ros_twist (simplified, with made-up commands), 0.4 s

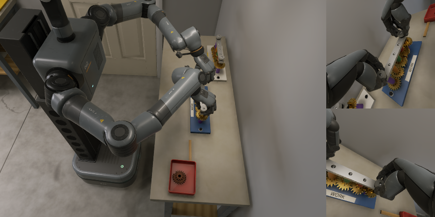R 614 -62 134, 1 0 -100, 99 -12 1, 20, tips 16 27 123, 25 63 125, 6 64 125, -13 57 121. L 602 108 131, 0 -1 -100, -84 53 0, 20, tips 16 -27 123, 25 -64 125, 6 -64 125, -13 -57 121. Base. Camera 504 -674 981, -7 57 -82, 99 12 0

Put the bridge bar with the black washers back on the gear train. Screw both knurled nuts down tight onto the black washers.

right_twist: {linear: {x: -0.001, y: 0.000, z: 0.003}, angular: {x: 0.00, y: 0.00, z: 0.00}}
right_gripper: {position: 0.006}
right_thumb: {thumb_x: -0.005, thumb_y: -0.037, thumb_z: 0.019}
right_index: {index_x: 0.002, index_y: 0.021, index_z: 0.009}
right_middle: {middle_x: 0.000, middle_y: 0.014, middle_z: 0.007}
right_ring: {ring_x: 0.000, ring_y: 0.000, ring_z: 0.000}
left_twist: {linear: {x: 0.002, y: 0.002, z: 0.004}, angular: {x: 0.01, y: 0.00, z: -0.02}}
left_gripper: {position: 0.005}
left_thumb: {thumb_x: 0.000, thumb_y: 0.000, thumb_z: 0.000}
left_index: {index_x: 0.000, index_y: 0.000, index_z: 0.000}
left_middle: {middle_x: 0.000, middle_y: 0.000, middle_z: 0.000}
left_ring: {ring_x: 0.000, ring_y: 0.000, ring_z: 0.000}
cmd_vel: {linear: {x: 0.000, y: 0.000}, angular: {z: 0.000}}
